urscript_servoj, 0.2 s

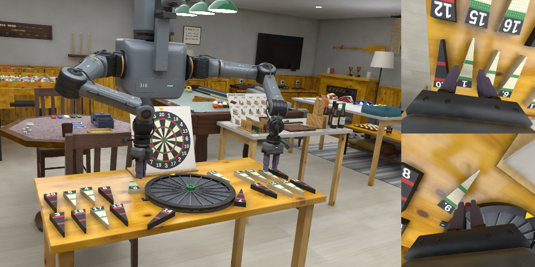R joints 80 38 -108 120 -73 -19 129, 342 -163 56, 0 -1 -100, -66 75 -1, 15. L joints 93 68 -122 97 -61 -2 -62, 419 459 53, 0 0 -100, 1 -100 0, 43. Torso joints 764. Base. Camera 1705 -656 586, -85 48 -23, 47 88 7
servoj([1.3985, 0.6647, -1.8856, 2.0992, -1.2735, -0.3293, 2.2580]) # right
rq_move(214) # right
servoj([1.6256, 1.1948, -2.1316, 1.6856, -1.0651, -0.0326, -1.0894]) # left
rq_move(138) # left
set_torso([0.764])
set_base([0.000, 0.000, 0.0000])

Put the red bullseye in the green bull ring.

servoj([1.4470, 0.5222, -1.9162, 1.9731, -1.2380, -0.2582, 2.2077]) # right
rq_move(234) # right
servoj([1.6246, 1.1953, -2.1320, 1.6851, -1.0635, -0.0322, -1.0904]) # left
set_base([0.000, 0.000, 0.0001])
